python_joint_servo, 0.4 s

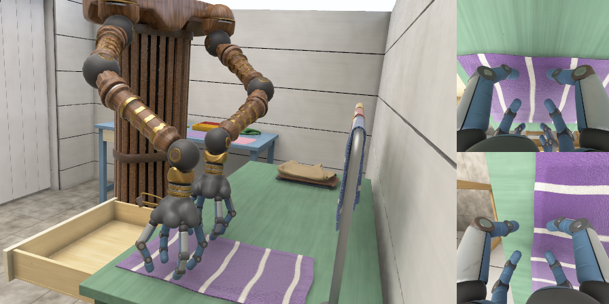R joints 31 72 -110 49 78 -61 -54, 856 -368 851, 10 -14 -99, 17 98 -12, 85, tips 0 -52 179, 52 0 179, 0 52 179, -52 0 179. L joints -1 65 -98 59 70 -61 -35, 722 -179 851, 10 -14 -99, 17 98 -12, 85, tips 0 52 179, 52 0 179, 0 -52 179, -52 0 179. Torso joints 491. Base. Camera 1603 -758 1343, -79 58 -22, 58 81 7
right.servo_j([0.537, 1.259, -1.916, 0.852, 1.354, -1.071, -0.938])
right.gripper.move(0.085)
right.move_thumb(0.000, -0.052, 0.179)
right.move_index(0.052, 0.000, 0.179)
right.move_middle(0.000, 0.052, 0.179)
right.move_ring(-0.052, 0.000, 0.179)
left.servo_j([-0.015, 1.142, -1.704, 1.021, 1.225, -1.072, -0.610])
left.gripper.move(0.085)
left.move_thumb(0.000, 0.052, 0.179)
left.move_index(0.052, 0.000, 0.179)
left.move_middle(0.000, -0.052, 0.179)
left.move_ring(-0.052, 0.000, 0.179)
torso.move(0.491)
base.move(0.000, 0.000, 0.000)

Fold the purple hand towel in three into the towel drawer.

right.servo_j([0.515, 1.229, -1.907, 0.797, 1.350, -1.051, -0.964])
right.move_thumb(0.000, -0.052, 0.178)
left.servo_j([-0.036, 1.118, -1.698, 0.972, 1.219, -1.049, -0.634])
left.move_thumb(0.000, 0.053, 0.179)
